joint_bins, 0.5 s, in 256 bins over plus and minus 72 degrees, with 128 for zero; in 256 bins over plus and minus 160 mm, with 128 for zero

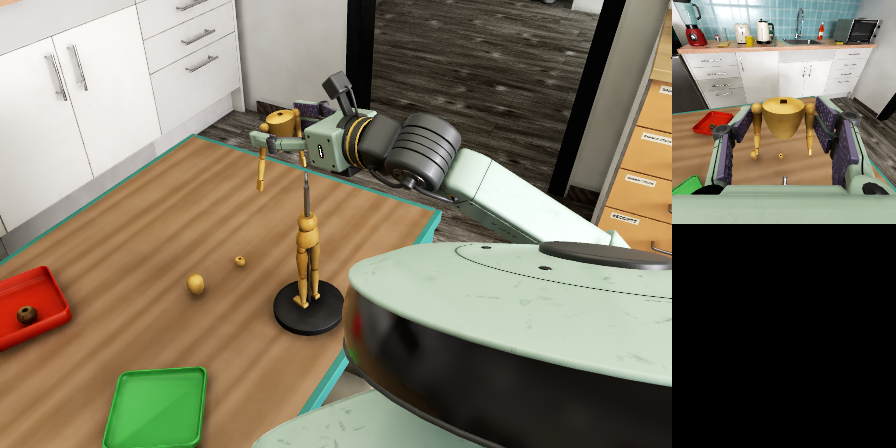R joints 77 99 -45 124 -94 54 35, 710 27 344, 86 46 -24, 48 -88 2, 76. Torso joints 598. Base. Camera 2 191 741, 74 -26 -62, -32 -95 1

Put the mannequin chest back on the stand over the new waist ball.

135 124 136 131 141 135 122 145 128 128 128 128
